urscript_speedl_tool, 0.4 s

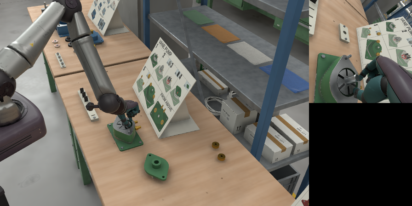R -99 853 1045, 24 97 7, 18 -12 98, 9, tips 15 29 124, 15 63 125, 6 44 72, -10 40 65, -21 40 58. Base. Camera 927, 0 59 81, 100 -1 0

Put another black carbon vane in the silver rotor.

speedl(in_tool([0.058, 0.060, -0.086, -0.05, -0.01, -0.17]), a=5)
rq_move(235)
set_thumb([0.000, 0.013, 0.000])
set_index([0.000, 0.000, 0.000])
set_middle([0.001, 0.000, 0.003])
set_ring([0.000, 0.000, 0.003])
set_little([0.000, -0.003, 0.001])
set_base([0.000, 0.000, 0.000])
